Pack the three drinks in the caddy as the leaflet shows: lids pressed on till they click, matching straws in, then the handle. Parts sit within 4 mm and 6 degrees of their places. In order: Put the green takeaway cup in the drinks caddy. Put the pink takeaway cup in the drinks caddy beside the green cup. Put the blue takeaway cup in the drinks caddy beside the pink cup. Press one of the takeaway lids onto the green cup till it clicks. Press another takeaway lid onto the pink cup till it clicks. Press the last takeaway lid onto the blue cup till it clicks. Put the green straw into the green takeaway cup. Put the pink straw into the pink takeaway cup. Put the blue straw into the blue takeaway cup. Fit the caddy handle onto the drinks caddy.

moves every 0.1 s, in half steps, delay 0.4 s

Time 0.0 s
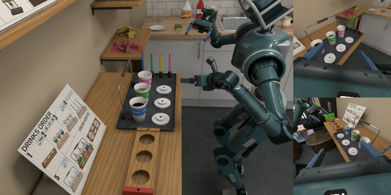C535 R564629595448536423415480549110e622669673 L543642492451541577587523543110e622668427

hold
R500494500 L500494500
R500480500e500482500 L500480500e500482500
R500466500e502464501 L500464500e502464501
R500454500e500454500 L500454500e500454500
R500452500e496452501 L500452500e498454499
R500454500e498454501 L500456500e498456499
R500464500e504464499 L500464500e504464501
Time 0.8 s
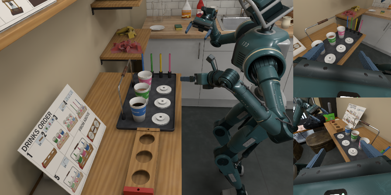C535 R564625595448536423415481549110e621667673 L543638492451541577587523543110e622666427

R500482500e507480498 L500480500e505478504
R500496500 L500496500e504494501
hold
hold
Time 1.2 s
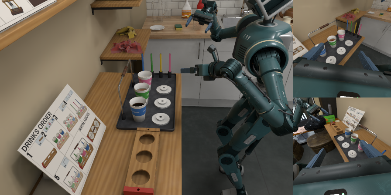C535 R564615595448536423415481549110e621655673 L543627492451541577587523543110e622654427

hold
hold
B500501500
B501503500
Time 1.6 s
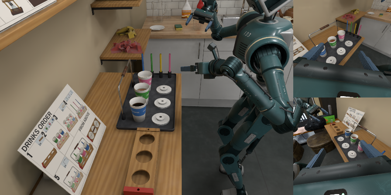C535 R564614595448536423415481549110e622654673 L543627492451541577587523543110e622654427

B501507500
B502510500
B502513500
B503515500
B504518500
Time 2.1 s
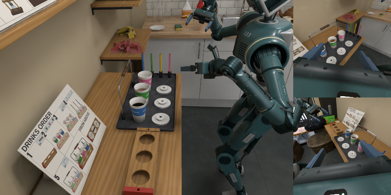C535 R564614595448536423415481549110e621654672 L543627491451541577587523543110e622654427

B504521500
B504524500
B505526500
B506528500
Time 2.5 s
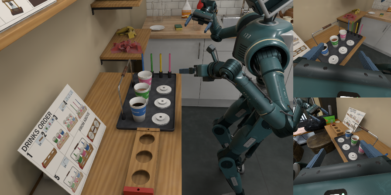C535 R561614589448536423415481549110e619654667 L541627486451541577587523543110e620653422

B506530500
B506532500
B506534500
B506536500
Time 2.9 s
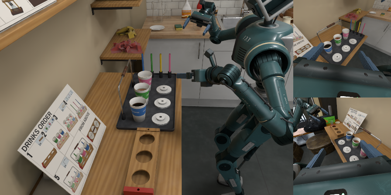C535 R556614577448536423415481549110e614654655 L536627474451541577587523543110e615653409

B507537500
B507537500
B507538500
B507539500
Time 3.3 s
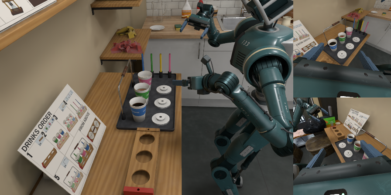C535 R551614565448536423415481549110e610654644 L531627462451541577587523543110e610653399

B508539500
B508539499
B507539499
B507538500
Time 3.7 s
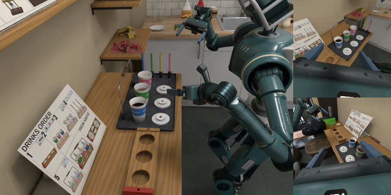C535 R545614549448536423415481549110e603654629 L524627446451541577587523543110e604653384

B507537500
B507536500
B507535500
B507534500
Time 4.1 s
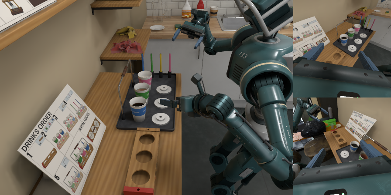C535 R538614533447536423415481549110e596654613 L517627430452541577587523543110e597653367

B506533500
B505531500
B505528500
B505526500
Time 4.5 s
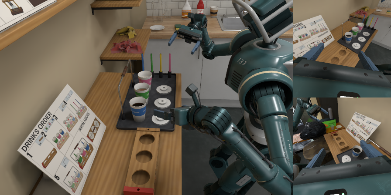C535 R532614519447536423415481549110e590654598 L511627415451541577587523543110e590653352

B505524500
B504521500
B503518500
B503516500
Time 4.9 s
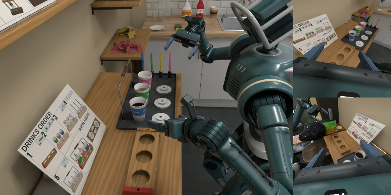C535 R527614506447536423415480549110e585654585 L506627403451541577587523543110e585653339

B503513500
B502510500
B501507500
hold
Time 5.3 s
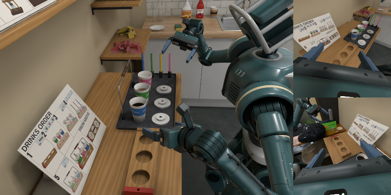C535 R523614498447536423415481549110e581654576 L502627395451541577587523543110e581653331

hold
hold
hold
hold
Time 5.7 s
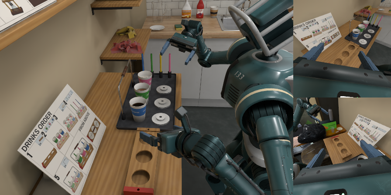C535 R521614494447536423415481549110e579654572 L500627391451541577587523543110e579653326

R495506505500500500490 L503500488
R490514514501502498500 L509500476502502499500
R481524524501508496500 L516498457509504496500
R470534533500514494500 L522496438516504496500
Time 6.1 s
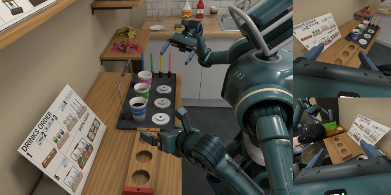C535 R521614494447536423415481549110e579654572 L500627391451541577587523543110e579653326

R463542542501522490500 L528496425520506495500
R460546547501528488500 L529496419523508492500
R457548548502532486500 L530496415525508493500
R457548550502534486500 L530494415525508493500
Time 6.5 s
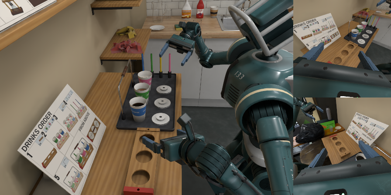C535 R518618498445537425417482552100e581656572 L503626384453538580589520542110e581657328

R459548549502534486500 L528494423523508494500
R459548549502534484500 L523496432518506495500
R459548549502534484500 L517498449509504496500
R460548547502532486500 L511498468503502497500
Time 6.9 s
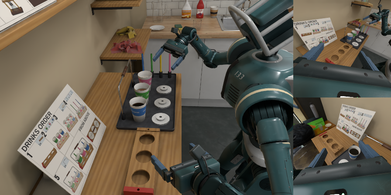C535 R509628508434544439428489569100e588657573 L509625366459525588591508540110e584663331

R461550549502532484500
R462550547502534484500 L501500498
R462550547502534486500
R462552545502532486500
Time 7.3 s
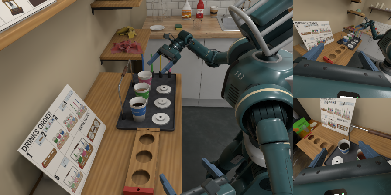C535 R499640520426554459450496586100e590657574 L514624352463516592593500537110e584663331

R465554544502530486500 L500500500
R467556543501528488500
R474554534503520490500
R481546522502512494500
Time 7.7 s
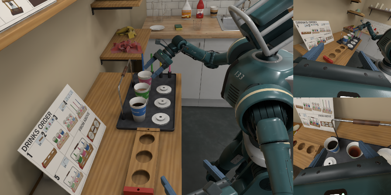C535 R491650530425562476470499595100e588658573 L514624351464517592593500537110e584663331

R490532514501508498500
R496518505
R498508499
hold
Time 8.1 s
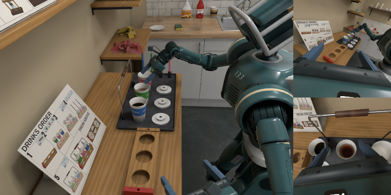C535 R485662538428568490487500599100e585660570 L514624351464517592593500537110e584663331

R500500500
hold
hold
R496514501
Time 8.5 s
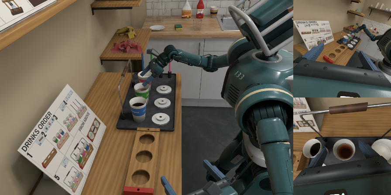C535 R484666539428569492489500599100e585662570 L514624351464517592593500537110e584663331

R490532499
R486550498
R484560498
R488554499
R494540498
R500520500
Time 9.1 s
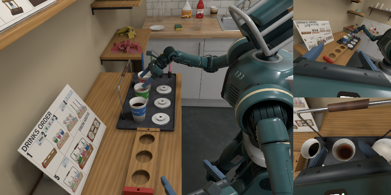C535 R483669539428569492489500599100e586663569 L514624351464517592593500537110e584663331

hold
hold
hold
R500500500500500500482
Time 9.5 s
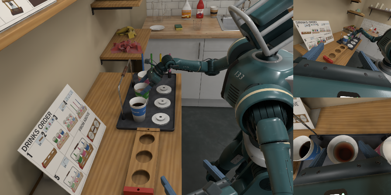C535 R480681538428569492489500599100e587667566 L514624351464517592593500537110e584663331

hold
hold
hold
R500500500500500500493
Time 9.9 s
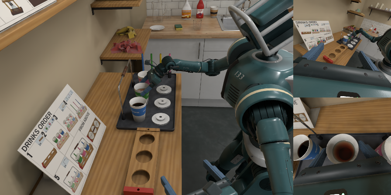C535 R480681539428569492489500599099e587667566 L514624351464517592593500537110e584663331

hold
hold
R500492500
R500480500
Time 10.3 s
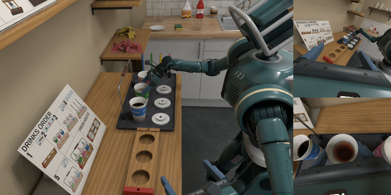C535 R480681539428569492489500599086e587667566 L514624351464517592593500537110e584663331

R498458499500498500500
R499440498e481486503
R502428494500498500500
R501424488500496500500
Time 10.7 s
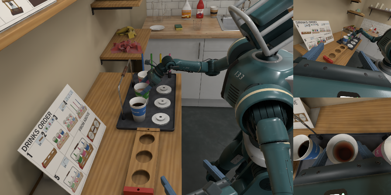C535 R480680539428569492489500599086e587667567 L514624351464517592593500537110e584663331

R501424484499494502500
R500430477499492502500
R500438469500492500500
R499446460500492500500
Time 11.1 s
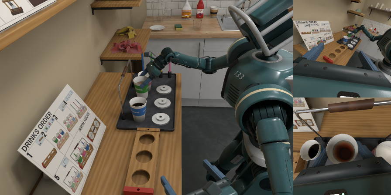C535 R480667538428569491488500599086e583664567 L514624351464517592593500537110e584663331

R499456452499490502500
R500464442499490502500
R501470432500490500500
R501478423500488500500
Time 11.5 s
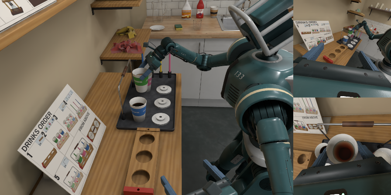C535 R480653532429569487482500598086e576658567 L514624351464517592593500537110e584663331

R501488415499488502500
R501496409499488502500
R501502401500486500500
R501504394500484500500e455508446
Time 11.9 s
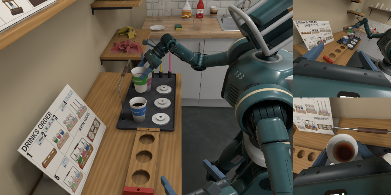C535 R480645516430569480473500596086e565655562 L514624351464517592593500537110e584663331

R500506392500486500500
R501508388500486500500
R503508388499484502500
R503508388499484502500
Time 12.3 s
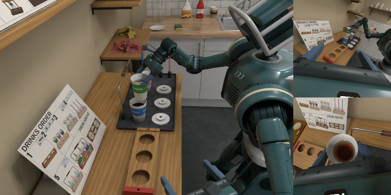C535 R480646494432569473463500593086e556656552 L514624351464517592593500537110e584663331

R501508388500484500500
R501508388498484499500
R502506390498484499500e475498426
R502506390500484500500
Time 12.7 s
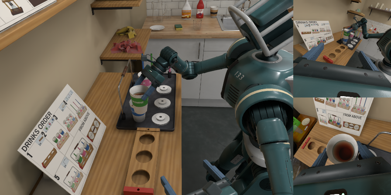C535 R480648470435568466453499588086e547656538 L514624351464517592593500537110e584663331

R503508388499486502500
R501510388499486502500
R502512390500484500500
R501514392500484500500e483466441
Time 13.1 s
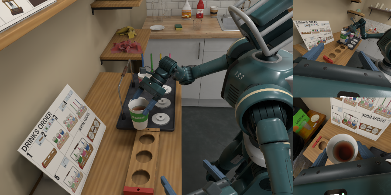C535 R480650448440569459444500583086e542656527 L514624351464517592593500537110e584663331

R502520399500488500500e483454458
R500526411500490500500e485454456
R500534427498492499500e494472463
R501540444e497482472
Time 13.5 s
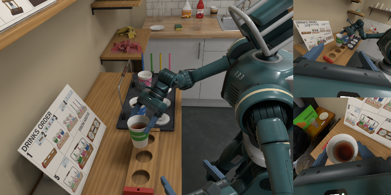C535 R480653423445569453435500576086e538653510 L514624351464517592593500537110e584663331

R500540463499498502500e498486485
R500536479500498500500
R500526492
R501516498
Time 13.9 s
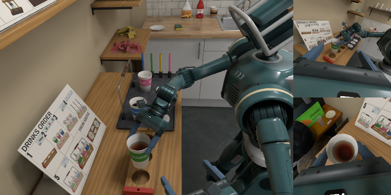C535 R480659404448569449430500571086e535644500 L514624351464517592593500537110e584663331

R500506500
hold
hold
hold
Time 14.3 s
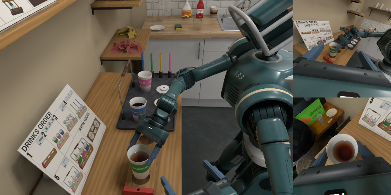C535 R481666400449569449429500570086e536643497 L514624351464517592593500537110e584663331

hold
R498508501
R498518501
R496530499
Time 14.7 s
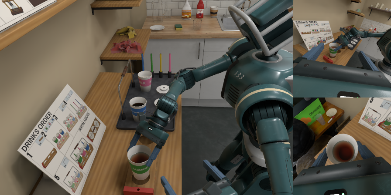C535 R481667400449569449429500571086e536644497 L514624351464517592593500537110e584663331

R496538499
R500540500498500499500
R499538502
R500526500
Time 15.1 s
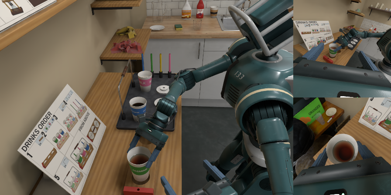C535 R480670400449569449429500571086e536645497 L514624351464517592593500537110e584663331

R502514501
R502504501
hold
hold
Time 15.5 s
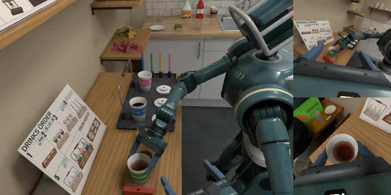C535 R479679400449569448429501571086e538649497 L514624351464517592593500537110e584663331

R500502500500500500514
hold
hold
hold
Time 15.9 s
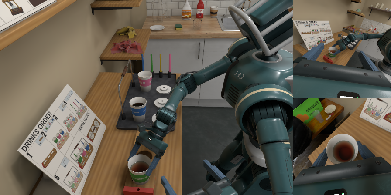C535 R480680400449568448429501571086e538650497 L514624351464517592593500537110e584663331

hold
hold
R500492500
R500480500
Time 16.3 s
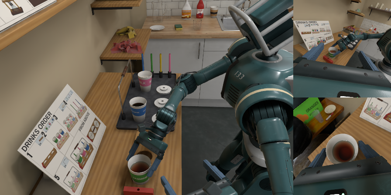C535 R480680400449568448429501571100e538650497 L514624351464517592593500537110e584663331

R501458502
R505442505500502500500
R508436515
R512434522500504500500
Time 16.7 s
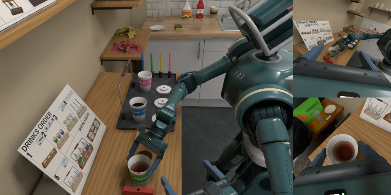C535 R480679400449568448429501571100e538650497 L514624351464517592593500537110e584663331

R520442533500506500500 L500500500
R526456541501508498500
R532472555501510498500
R537484567500512500500
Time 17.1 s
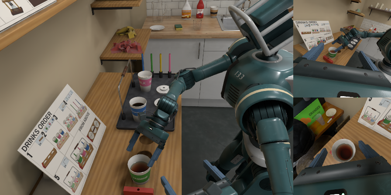C535 R481664403448568449431501572100e535644500 L514624351464517592593500537110e584663331

R537494581500514500500
R534500593501516498500
R529502602502518499500
R522502604502518501500
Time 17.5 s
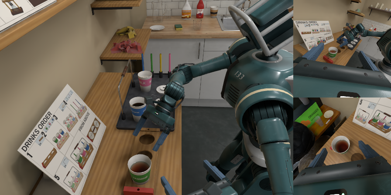C535 R488657412445568452435501576100e534642507 L514624351464517592593500537110e584663331

R518502607500518500500
R515502610501518498500
R510504611501518498500
R506504610501520498500
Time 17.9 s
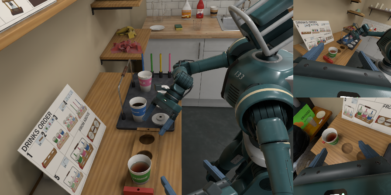C535 R495657436438568461446500584100e538646527 L514624351464517592593500537110e584663331

R506502610501520498500
R506500610502518499500
R506502610502518499500
R504502611500518500500
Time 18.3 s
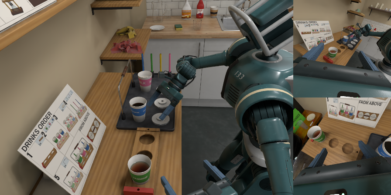C535 R498657457434568468457501590100e544647541 L514624351464517592593500537110e584663331

R504502609500518500500
R506500610500518500500
R506500610501520498500e578476562
R504500609501520498500
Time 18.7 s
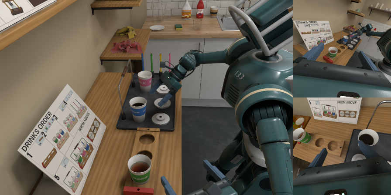C535 R499657481431569478470501595100e556647558 L514624351464517592593500537110e584663331

R504500609502518501500
R504502609502518501500
R502500611500518500500
R498498610500518500500
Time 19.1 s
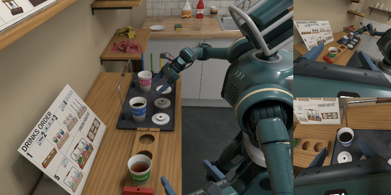C535 R500657506429569488484501599100e572644572 L514624351464517592593500537110e584663331

R494500609500518500500
R490500607501518498500
R483500605501518498500
R473502603500518500500
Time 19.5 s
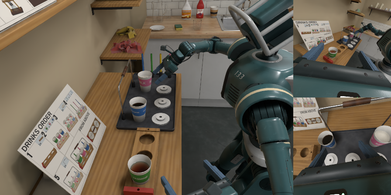C535 R501657530428569498497500600100e591638581 L515624351464517592593500537110e584663331

R467506593502514501500
R466512582502512501500
R471526567500508500500
R477540552500506500500
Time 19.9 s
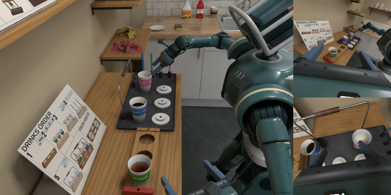C535 R498657554429570507511501599100e602633584 L515624351464517592593500537110e584663331

R484546533e498506499
R489544518
R495530509
R499518502
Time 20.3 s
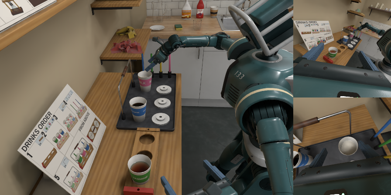C535 R491661571429570513518500598100e601634584 L514624351464517592593500537110e584663331

R499510502
hold
hold
hold
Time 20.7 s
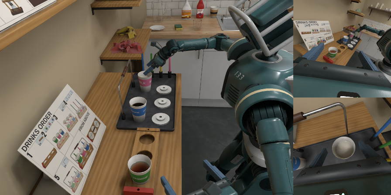C535 R489669574429569514519500598100e601636584 L514624351464517592593500537110e584663331

hold
R494508500
R487522501
R482538503
R480546505
R487542502
